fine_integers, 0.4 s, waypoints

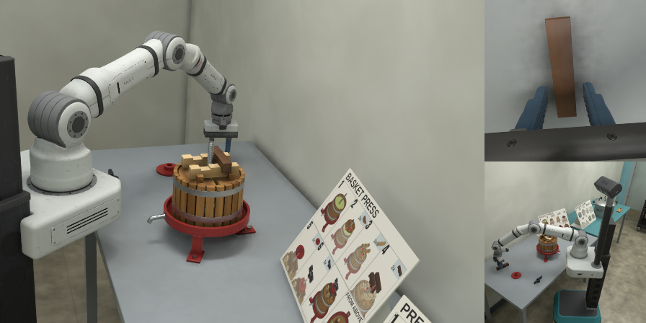R 767 34 783, -1 0 -100, -70 72 0, 42. Base. Camera -878 -1115 1629, 77 50 -39, 57 -82 8
76664,3406,78335,11814,-29042,-4,4223,0,0,0

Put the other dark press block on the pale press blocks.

76633,3421,77535,11817,-29054,-1,223,-9,-1,-4
